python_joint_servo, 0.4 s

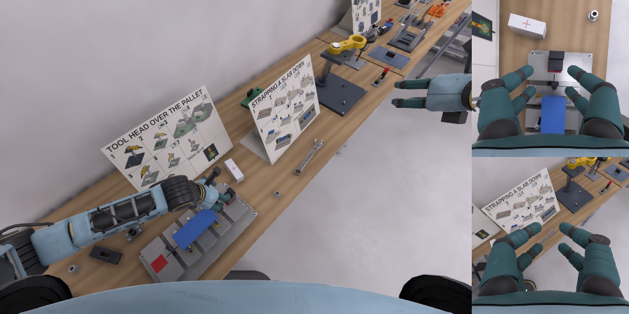R joints -28 71 41 127 66 -62 111, 498 -391 1268, 76 7 -64, 9 -100 0, 24, tips 19 -20 131, 19 20 131, -19 20 131, -19 -20 131. L joints 21 41 -65 115 23 -59 115, 390 61 944, 36 -32 -88, -68 -73 -1, 47, tips 19 32 131, 19 -32 131, -19 -31 131, -19 32 131. Torso joints 900. Base. Head 0 57. Camera 122 -2 1586, 54 0 -84, 0 -100 0
right.servo_j([-0.491, 1.236, 0.717, 2.222, 1.149, -1.082, 1.946])
right.gripper.move(0.024)
right.move_thumb(0.019, -0.020, 0.131)
right.move_index(0.019, 0.020, 0.131)
right.move_middle(-0.019, 0.020, 0.131)
right.move_ring(-0.019, -0.020, 0.131)
left.servo_j([0.369, 0.716, -1.141, 1.998, 0.408, -1.033, 2.007])
left.gripper.move(0.047)
left.move_thumb(0.019, 0.032, 0.131)
left.move_index(0.019, -0.032, 0.131)
left.move_middle(-0.019, -0.031, 0.131)
left.move_ring(-0.019, 0.032, 0.131)
torso.move(0.900)
base.move(0.000, 0.000, 0.000)
head.move(-0.001, 0.999)

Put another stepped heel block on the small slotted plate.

right.servo_j([-0.491, 1.237, 0.716, 2.221, 1.149, -1.081, 1.946])
right.move_ring(-0.019, -0.021, 0.131)
left.servo_j([0.054, 0.940, -0.897, 2.050, -0.020, -0.718, 2.472])
left.gripper.move(0.048)
left.move_index(0.019, -0.033, 0.131)
left.move_middle(-0.019, -0.032, 0.131)
